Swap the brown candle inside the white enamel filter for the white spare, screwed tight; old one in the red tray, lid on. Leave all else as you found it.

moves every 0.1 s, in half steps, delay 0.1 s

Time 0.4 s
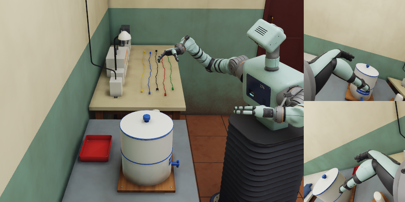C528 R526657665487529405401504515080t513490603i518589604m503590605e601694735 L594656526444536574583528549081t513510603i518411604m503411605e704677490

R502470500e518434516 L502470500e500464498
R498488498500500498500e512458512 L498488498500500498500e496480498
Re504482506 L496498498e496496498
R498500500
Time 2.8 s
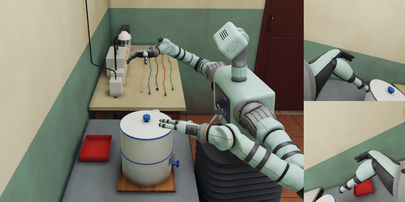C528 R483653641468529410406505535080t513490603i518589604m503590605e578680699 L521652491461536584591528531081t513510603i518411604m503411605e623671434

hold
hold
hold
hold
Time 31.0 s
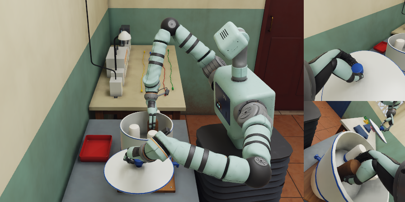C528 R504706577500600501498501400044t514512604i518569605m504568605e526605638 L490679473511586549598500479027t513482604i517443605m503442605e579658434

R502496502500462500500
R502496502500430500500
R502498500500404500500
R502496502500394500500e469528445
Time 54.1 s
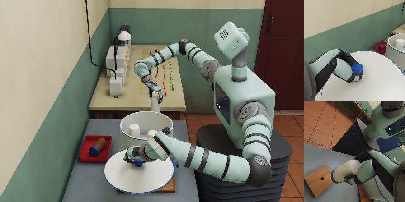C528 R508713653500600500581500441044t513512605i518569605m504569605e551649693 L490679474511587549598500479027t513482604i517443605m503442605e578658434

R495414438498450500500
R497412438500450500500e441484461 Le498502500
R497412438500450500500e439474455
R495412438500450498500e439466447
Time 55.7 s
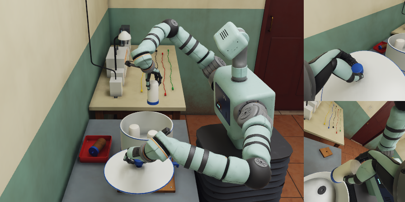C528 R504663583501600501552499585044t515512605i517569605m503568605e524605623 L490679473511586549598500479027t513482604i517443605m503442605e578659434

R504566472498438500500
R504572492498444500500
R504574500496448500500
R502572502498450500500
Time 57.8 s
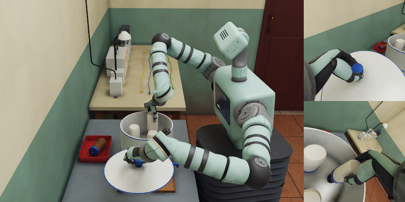C528 R504697577501600500468500595044t513512605i517569605m503568605e515618619 L490679473511586549598500479027t513482604i517443605m503442605e578659434

Re531454465
Re537450461
Re539454459
Re528472472
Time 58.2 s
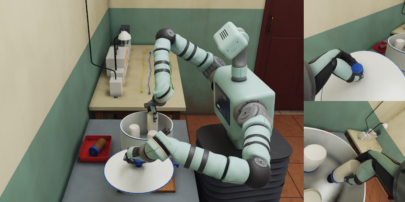C528 R504697577501600500468500595044t513512605i517569605m503568605e523607611 L490679473511586549598500479027t513482604i517443605m503442605e578658434

hold
hold
hold
hold
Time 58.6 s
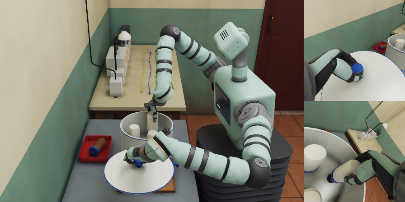C528 R504697577501600500468500595044t513512605i517569605m503568605e524606610 L490679473511586549598500479027t513482604i517443605m503442605e578659434

R504496502500486500500
R504496502500466500500
R504498504498440500500
R502500504498418500500
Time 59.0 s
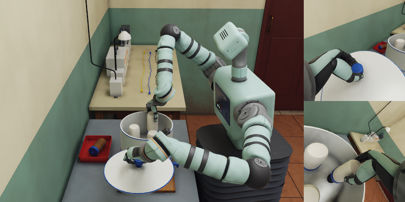C528 R504697577501600500451500587044t513512605i517569605m503568605e525604612 L490679473511586549598500479027t513482604i517443605m503442605e578659434

R502498504498406500500
R502498504500402500500
R504500504500400500500
R504500502498400500500
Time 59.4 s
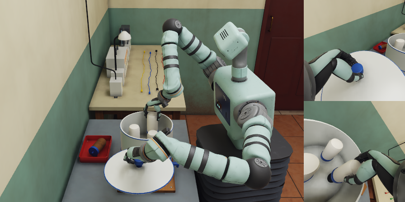C528 R504698577501600500409501541044t513512605i517569605m503568605e527601620 L490679473511586549598500479027t513482604i517443605m503442605e578659434

R502500502498400500500e503506584
R502500504498400500500e500524600
R502500504498400500500e496544610
R502502506500400500500
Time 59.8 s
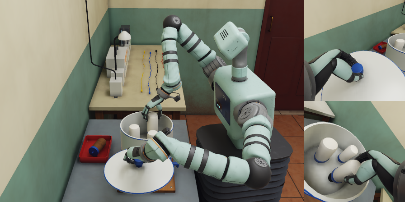C528 R504699577501600500406501466044t513512605i517569605m503568605e528602639 L490679473511586549598500479027t513482604i517443605m503442605e578659434

R500502504500400500500
R498498500496404500500e517466468
R498496496496432502500
R500496500500464500500e503484468
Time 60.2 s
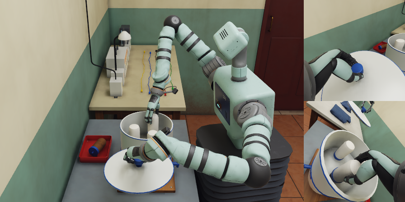C528 R504700577500600500461500408044t513512605i517569605m503568605e531601644 L490678474511587549598500479027t513482604i517443605m503442605e578658434

R502498504502478498500
R502500510502476498500
R500498508500478500500e492506496
R500498504500478502500e492504492
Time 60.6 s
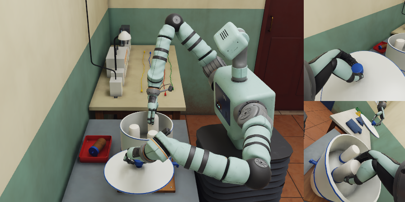C528 R504700577501600500478501402044t513512605i517569605m503568605e531602643 L490679473511586549598500479027t513482604i517443605m503442605e578659434

R502496500500478502500
R502496500500478500500
R502498502500478500500
R502504504500470500500e486510484
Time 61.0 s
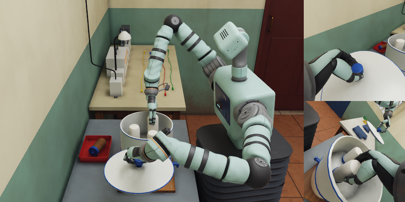C528 R504700577500600501495501400044t513512605i517569605m503568605e529602642 L490679473511586549598500479027t513482604i517443605m503442605e578659434

R502508504498462500500e480516476
R502510502498472500500
R502512502
R504512502
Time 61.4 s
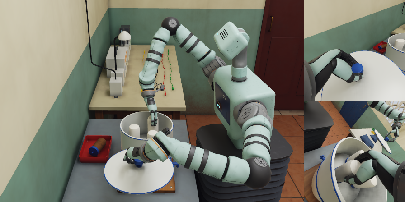C528 R504703577501600500518500402044t513512605i517569605m503568605e526605639 L490679473511586549598500479027t513482604i517443605m503442605e578659434

R504510502
R502506502e494504488
R502502502e496502484
hold
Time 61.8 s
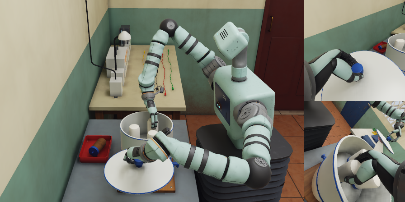C528 R504706577500600500518500402044t512512605i517569605m503569605e525606638 L490679473511586549598500479027t513482604i517443605m503442605e578659434

R502500504
hold
hold
R502500504500522500500
R502500504500548500500
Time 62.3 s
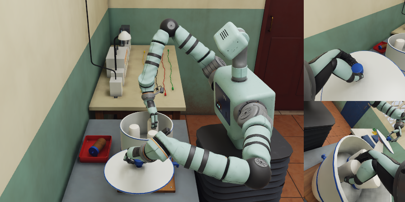C528 R504706577500600500516500401044t512512605i517569605m503569605e525606638 L490679473511586549598500479027t513482604i517443605m503442605e578659434

R502500500498574500500 Lt503484496i500510498m500506498
R502502500498594500500e495536566
R504502502502604500500m501492499e478580588
R504502506504606498500
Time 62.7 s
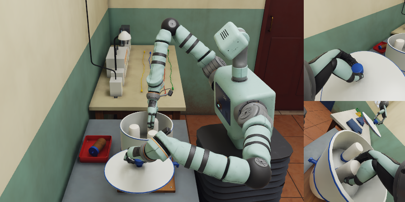C528 R504706577500600499458499409044t511510604i517567605m503567605e524613651 L490678474511587549598500478027t514481604i518442606m503442605e578659434

R502500506500606500500
R502500504498606500500
R502500504498606500500e472494406
R502502504500606502500
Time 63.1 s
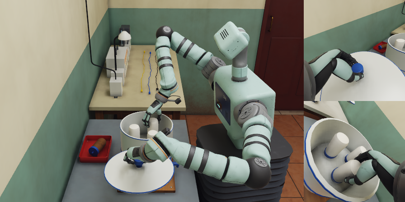C528 R504706577501600500406501467044t511511604i518569605m504569605e518617642 L490679473511586549598500479027t514481604i518442606m503442605e578659434

R502500504500606502500
R502500504500606500500
R502502504500606500500
R502500504500606500500t504528493m500491499 Lt501484496i500511497
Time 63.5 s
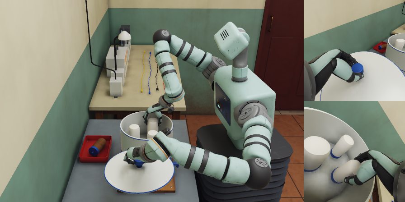C528 R504706577500600499410501544044t511511604i518568605m504568605e515618624 L490679473511586549598500479027t514481604i518442606m503442605e578659434

R502500504500606500500
R502500504500606500500
R502500504500606500500
R502502504500606500500
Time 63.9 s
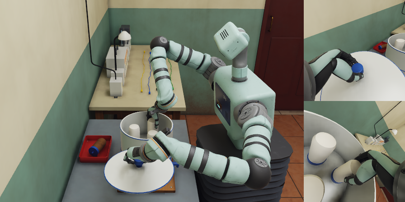C528 R504706577500600499460501592044t512511604i518568605m504568606e512623617 L490679473511587549598500479026t513481604i518443606m503442605e578659434

R502500504500606500500
R502500504500606500500
R502500504500604500500
R502498504500606500500
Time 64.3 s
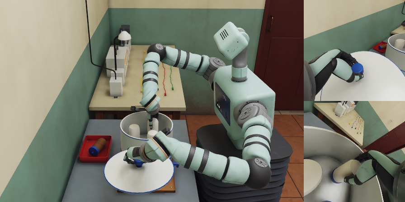C528 R504706577500600500547500588044t513511604i518568605m504568606e508635621 L490679473511586549598500479026t513481604i518443606m503442605e578659434

R502498506500606500500
R502498506500606500500e491572570
R502496506500606500500
R502496506500606500500
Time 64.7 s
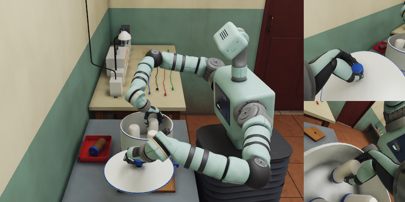C528 R504706577500600500596500528044t513511604i517569605m504568606e506649636 L490679473511586549598500479026t513481604i518443606m503442605e579658434

R502494506500606500500
R504494506500604500500t505528493
R504494506500604500500
R502492504498606500500
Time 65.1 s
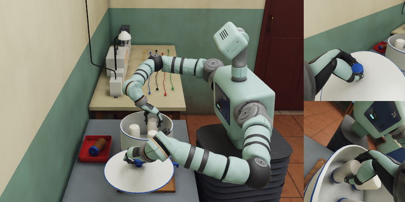C528 R504706577500600501588501452044t512511604i517569605m504569606e512658654 L490679473511586549598500479026t513481604i518443606m503442605e579658434

R504492506498606502500
R504490506500604502500
R504490504498592500500
R504488504498576500500
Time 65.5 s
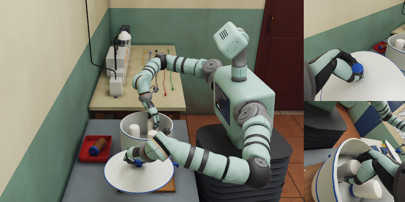C528 R504706577500600501536501407044t513512604i517569605m504569606e518660666 L490679473511586549598500479026t513481604i518443606m503442605e579658434

R504488504498544500500
hold
hold
hold
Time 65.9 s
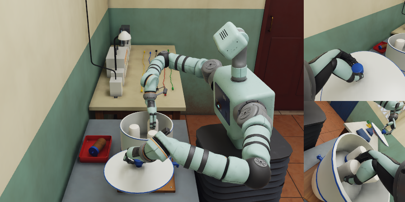C528 R504706577501600500501500400044t514512604i517569606m504569606e522659671 L490679473511586549598500479026t513481604i518443606m503442605e579658434

R504490504t501514498i499490499m500495499
Rt499500500i500499500m500499500
Rt500499500i500501500m500501500
Rt500498500i500501500m500502500
